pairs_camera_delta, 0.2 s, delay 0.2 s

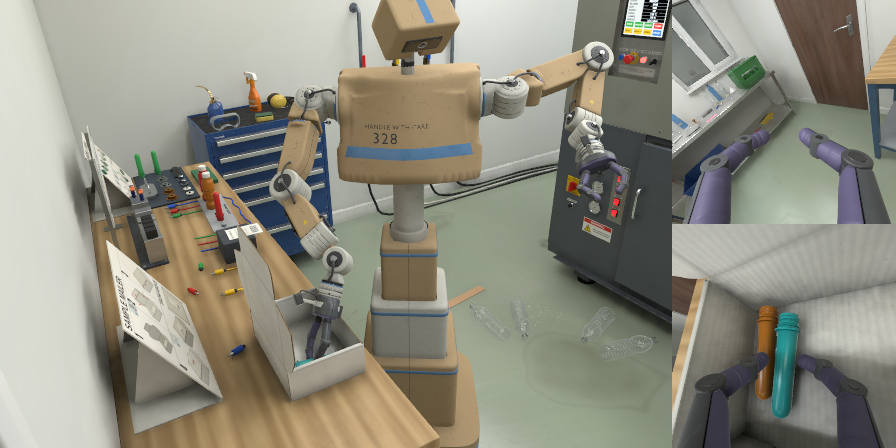R -54 316 1230, -25 95 -17, -36 7 93, 32, tips 0 -25 146, 0 23 146. L 651 -75 1242, -11 70 -71, -83 32 45, 32, tips 0 25 146, 0 -24 147. Base. Camera 865, -7 -89 -45

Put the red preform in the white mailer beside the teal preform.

R: position x=+2 y=-24 z=-3 rotation rx=+0.0 ry=+0.2 rz=+0.1 grip=+1 thumb thumb_x=+0 thumb_y=+0 thumb_z=+0 index index_x=+0 index_y=+1 index_z=+0 | L: rotation rx=-0.1 ry=+0.0 rz=+0.0 grip=+1 thumb thumb_x=+0 thumb_y=+0 thumb_z=+0 index index_x=+0 index_y=+0 index_z=+0 | base forward=+0 left=+0 turn_left=+0.0
